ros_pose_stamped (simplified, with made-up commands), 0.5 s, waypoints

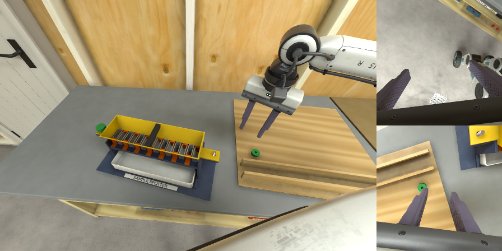R 389 -315 162, 2 3 -100, 78 62 3, 48. L 180 450 235, 0 0 -100, 29 -96 0, 128. Base. Head -17 48. Camera 145 -23 540, 63 -20 -75, -30 -96 0
right_pose: {position: {x: 0.3888, y: -0.3152, z: 0.1622}, orientation: {x: 0.433, y: 0.901, z: 0.017, w: 0.005}}
right_gripper: {position: 0.0482}
left_pose: {position: {x: 0.1801, y: 0.4496, z: 0.2351}, orientation: {x: 0.989, y: 0.147, z: -0.001, w: 0.000}}
left_gripper: {position: 0.1280}
base: {forward: 0.0000, left: 0.0000, turn_left: 0.000}
head: {pan: -0.301, tilt: 0.846}

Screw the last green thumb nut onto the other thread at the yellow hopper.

right_pose: {position: {x: 0.3693, y: -0.3686, z: 0.0685}, orientation: {x: 0.360, y: 0.933, z: 0.003, w: 0.001}}
left_pose: {position: {x: 0.1800, y: 0.4498, z: 0.2349}, orientation: {x: 0.989, y: 0.147, z: -0.001, w: 0.000}}
head: {pan: -0.299, tilt: 0.846}
